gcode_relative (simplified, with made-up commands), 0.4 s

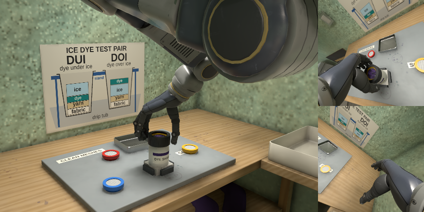R 485 -341 314, 0 0 -100, 100 0 0, 96, tips 15 -12 123, 21 106 124, 4 106 125, -13 107 122, -28 104 102. L 485 7 112, 0 0 -100, -91 -42 0, 68, tips 15 -5 124, 21 -88 126, 4 -88 126, -12 -88 122, -27 -89 109. Base. Camera -96 501 398, 74 -62 -26, -64 -77 2

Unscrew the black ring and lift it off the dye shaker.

T2 G91 G1 X-0.6 Y0.3 Z-0.4 A-0.3 B0.0 C-45.3 S67.8
T2 M100 (little) -1.0 -0.7 -1.1
